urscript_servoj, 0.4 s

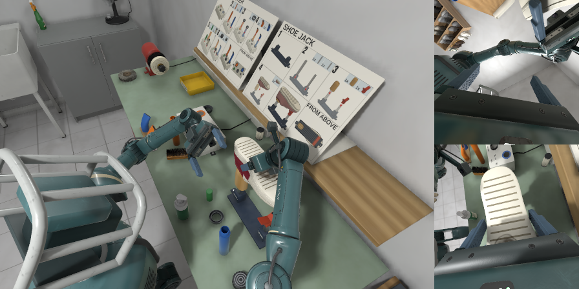R joints 105 1 -79 50 -63 80 -38, 543 111 1105, -1 58 -82, 100 0 -1, 90. L joints 45 50 -16 108 145 -68 -99, 394 146 1162, -10 -99 6, 63 -2 77, 110. Torso joints 321. Base. Camera 188 -309 1749, 31 62 -72, 90 -44 0
servoj([1.8353, 0.0236, -1.3866, 0.8691, -1.0951, 1.4015, -0.6578]) # right
rq_move(46) # right
servoj([0.7774, 0.8773, -0.2865, 1.8924, 2.5239, -1.1783, -1.7289]) # left
rq_move(0) # left
set_torso([0.321])
set_base([0.000, 0.000, 0.0000])

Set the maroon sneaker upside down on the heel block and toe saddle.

servoj([1.8386, 0.0226, -1.3863, 0.8671, -1.0945, 1.4051, -0.6571]) # right
rq_move(69) # right
servoj([0.6163, 0.9648, -0.1142, 1.8309, 2.2009, -1.2541, -1.4459]) # left
set_base([0.000, 0.000, 0.0001])
